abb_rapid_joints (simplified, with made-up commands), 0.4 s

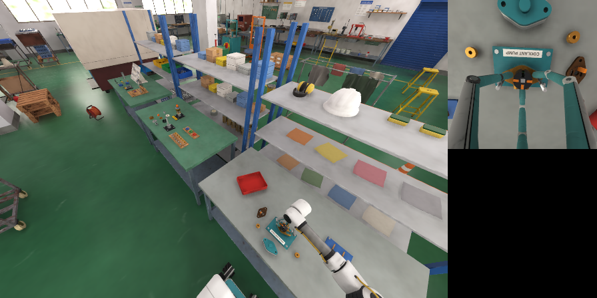R joints 71 22 -86 99 72 -89 17, 552 5 922, 0 0 -100, 51 86 0, 44, tips 0 -31 200, 28 17 200, -19 11 198. Torso joints 458. Base. Camera 38 52 1986, 50 50 -71, 71 -71 0
MoveAbsJ [71.3,21.8,-86.4,98.8,71.9,-89.2,17.5], v10, fine, tool0;
g_MoveTo 43.9;
Set_thumb [0.0,-30.8,199.7];
Set_index [27.7,16.8,199.7];
Set_middle [-18.9,10.8,197.7];
Set_torso [458.2];
Set_base [0.0,0.0,0.0];

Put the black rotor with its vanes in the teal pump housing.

MoveAbsJ [74.3,22.3,-84.3,100.9,75.3,-92.4,18.5], v100, fine, tool0;
g_MoveTo 57.3;
Set_thumb [0.0,-35.1,199.6];
Set_index [30.7,17.8,199.7];
Set_middle [-30.2,17.9,198.9];
Set_torso [459.0];
